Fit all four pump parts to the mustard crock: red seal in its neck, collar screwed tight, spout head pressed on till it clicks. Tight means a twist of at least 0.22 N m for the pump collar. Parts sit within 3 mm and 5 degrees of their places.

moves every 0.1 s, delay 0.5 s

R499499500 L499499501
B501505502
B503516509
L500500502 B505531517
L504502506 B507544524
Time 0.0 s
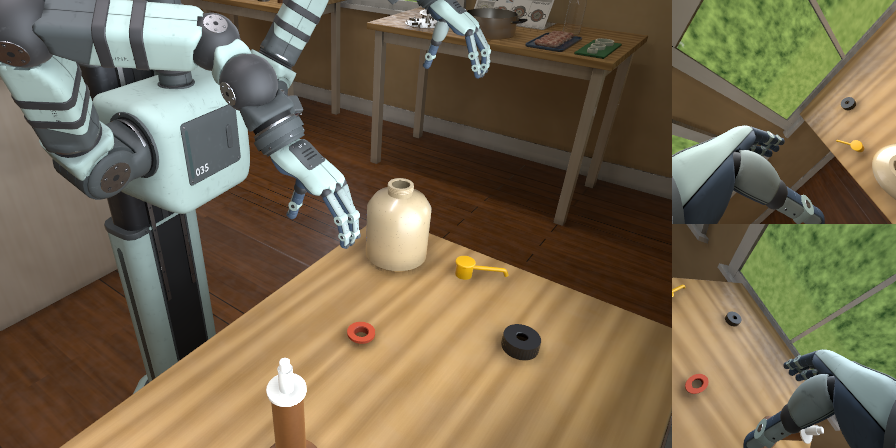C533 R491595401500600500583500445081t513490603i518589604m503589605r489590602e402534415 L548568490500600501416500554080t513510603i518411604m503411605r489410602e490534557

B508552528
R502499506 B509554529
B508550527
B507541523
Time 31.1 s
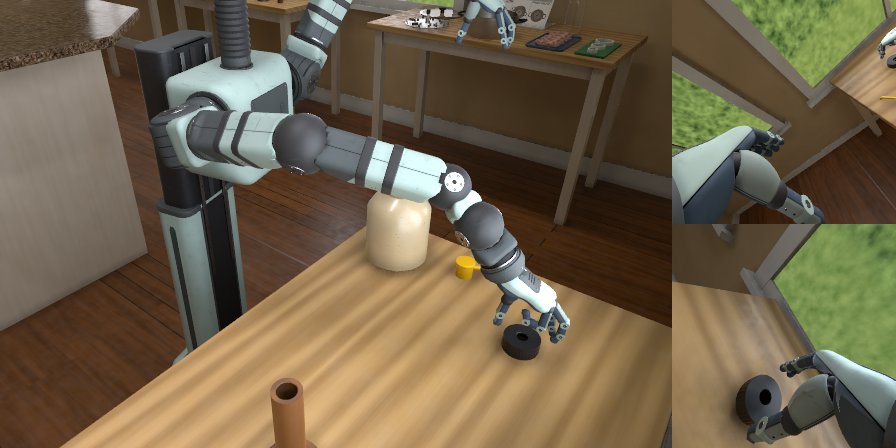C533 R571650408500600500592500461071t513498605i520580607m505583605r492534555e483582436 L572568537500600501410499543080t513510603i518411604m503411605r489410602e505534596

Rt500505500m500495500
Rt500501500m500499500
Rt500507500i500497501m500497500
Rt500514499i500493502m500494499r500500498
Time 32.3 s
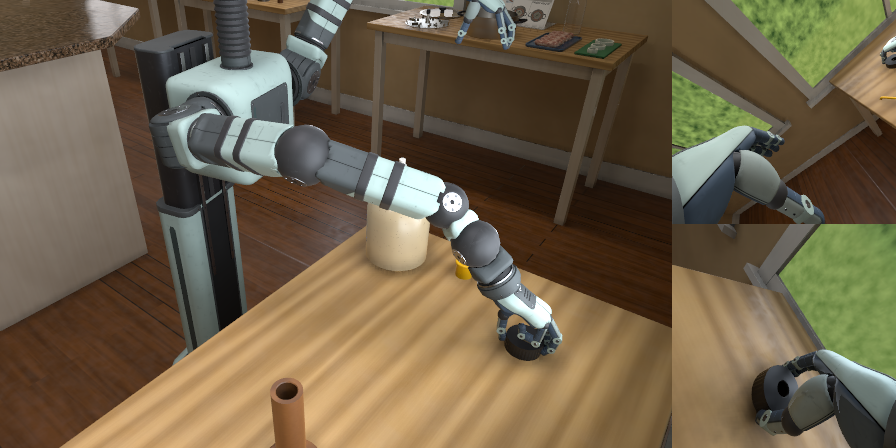C533 R571656408500600501592500461053t514510604i520579607m505575605r492534553e483585436 L572568537500600501410499543080t513510603i518411604m503411605r489410602e505534596

R498493501499500500500
R498485502498497500500
R494476509499488500500r500501498
R489470516500478500500e483481487
R484466523500471500500
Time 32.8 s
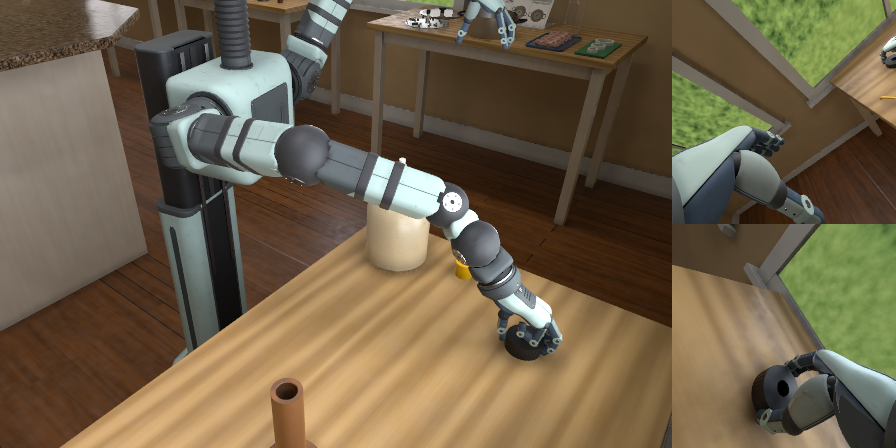C533 R571656408500600501592500461052t514511605i520577607m505574605r492534550e483585436 L572568536500600501410499543080t513510603i518411604m503411605r489410602e505534596

R481466527500468500500
R480466530500467500500r500501500
R480467531500467500500
R480468531500467501500
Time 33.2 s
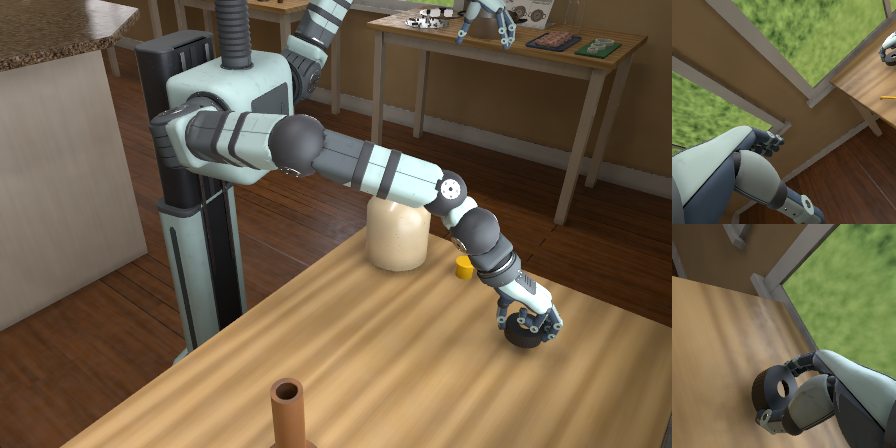C533 R569648411500600499597500477052t514511605i520577607m505574605r492535548e479578433 L572568537500600501410499543080t513510603i518411604m503411605r489410602e505534596

R480469532500466501500
R480470532500466501500
R480470532500467501500
R479471533500467501500
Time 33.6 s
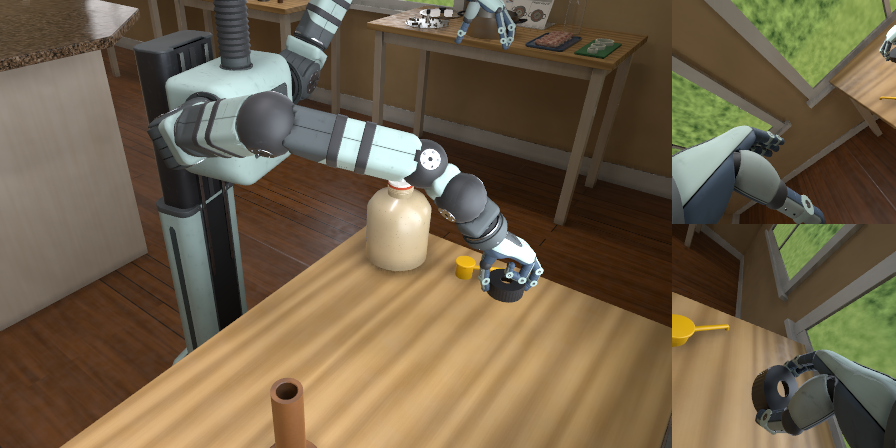C533 R562634424501600499597500524052t514511605i520577607m505574605r492535547e470568429 L572568536500600501410499543080t513510603i518411604m503411605r489410602e505534595

R479471534500466500500
R479472534500466500500
R478473534500467501500
R478474534500467501500
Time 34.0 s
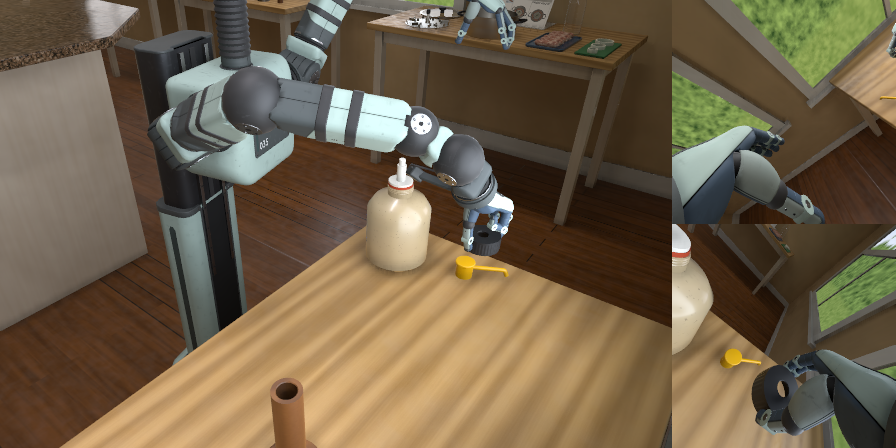C533 R555622435500600499578500562052t514511605i520577607m505574605r492536547e467562430 L572568536500600501410499543080t513510603i518411604m503411605r489410602e505534595

R478474535500467501500
R478476536500467501500
R478479536500467501500t498516497
R478486535500469501500
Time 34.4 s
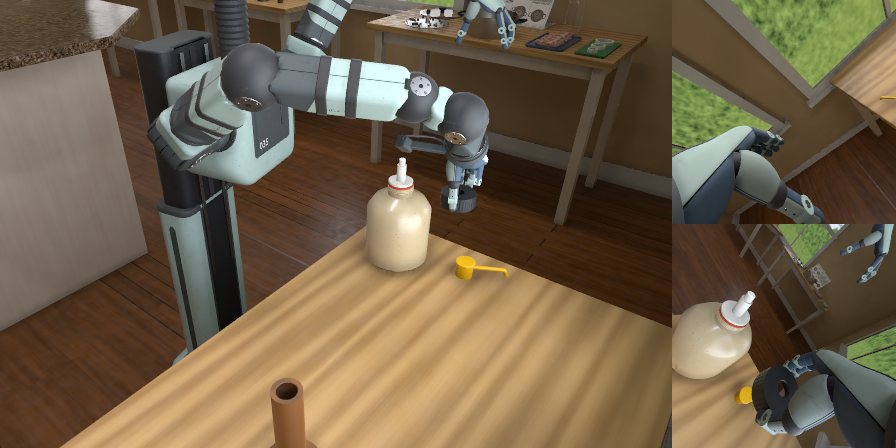C533 R545609451501600499533501594052t514511605i520577607m505574605r492536547e467554437 L572568536500600501410499543080t513510603i518411604m503411605r489410602e505534595

R480493531500473501500
R486502521500481501500
R493507510501488500500
R497506503501494500500
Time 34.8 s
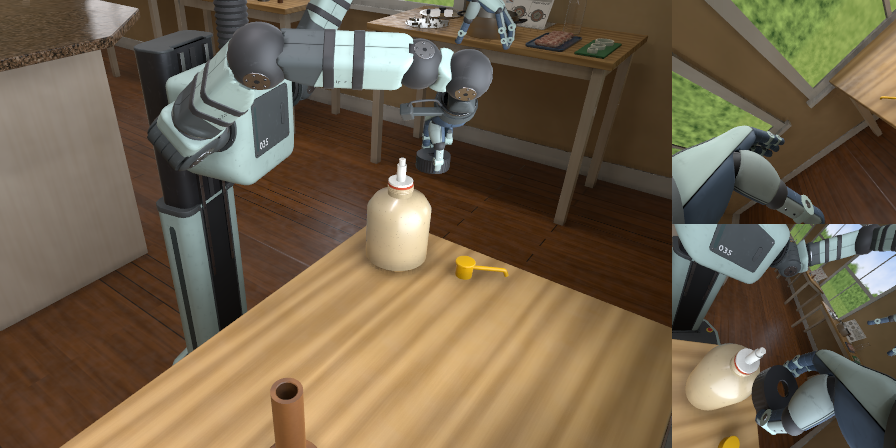C533 R538600464500600499491501600052t514511605i520577607m505574605r492536547e468550442 L572568537500600501410499543080t513510603i518411604m503411605r489410602e505534595

R498502500
hold
hold
hold
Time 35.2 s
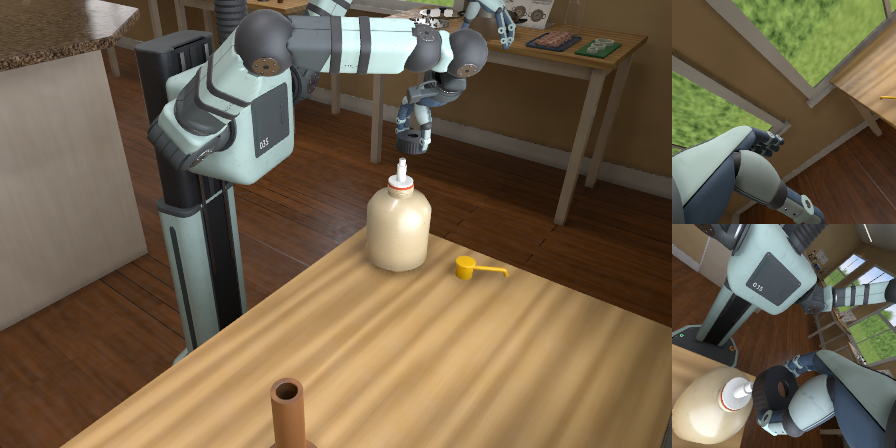C533 R531598476500600499458501591052t512511604i520577607m505575605r492536547e470547448 L572568537500600501410499543080t513510603i518411604m503411605r489410602e505534595

Rt500516498m500484497
hold
hold
hold
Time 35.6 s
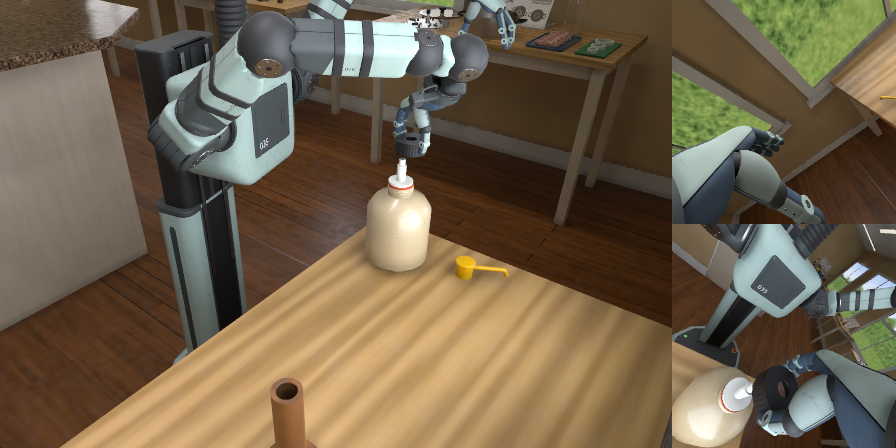C533 R531599476500600500455500589052t512511604i520577607m505575605r492536547e471548449 L572568537500600501410499543080t513510603i518411604m503411605r489410602e505534595

R496501497t501515498i500498500m500486497
R493502494501500500500
R490503492
R489505491501500500500
